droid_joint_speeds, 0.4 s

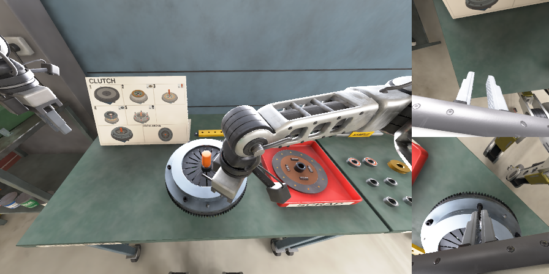R joints 89 28 -94 131 -93 88 -132, 274 -60 144, 0 0 -100, -83 56 0, 5. L joints 85 73 -70 95 -90 105 1, 419 419 233, 0 0 -100, -34 -94 1, 24. Torso joints 469. Base. Head 0 45. Camera 121 0 494, 71 0 -71, 0 -100 0

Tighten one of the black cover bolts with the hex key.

[-0.02, 0.02, 0.01, 0.01, -0.01, 0.01, 0.54, 1.00, 0.00, 0.00, 0.00, 0.00, 0.00, 0.00, 0.00, 0.78, 0.000, 0.000, 0.000, 0.000, 0.00, 0.00]
